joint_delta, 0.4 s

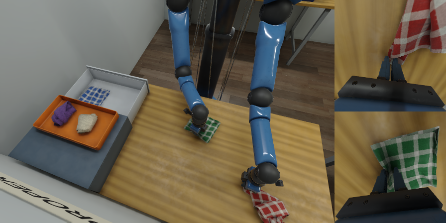R joints -31 22 84 5 -109 -40, 476 46 22, -8 4 -100, -95 29 9, 21. L joints 12 44 46 0 -89 -105, 664 335 14, 1 0 -100, 100 -6 1, 11. Torso joints 649. Base. Camera 909 60 885, -49 -22 -84, -35 94 -4

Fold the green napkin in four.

R495493510500497505491 L500515466503514500493 B500500500
